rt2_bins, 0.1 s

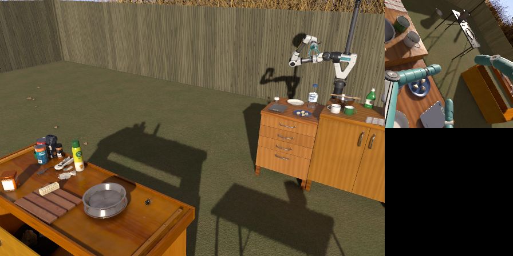R 379 -280 1440, 85 34 -41, 48 -82 32, 74, tips 0 -22 203, 47 27 203, -47 27 203. Base. Camera 3886 277 2081, -77 -47 -42, -52 85 1

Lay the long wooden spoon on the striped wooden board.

0 128 128 128 128 128 128 162 128 130 128 127 127 128 129 127 128 128 128 128
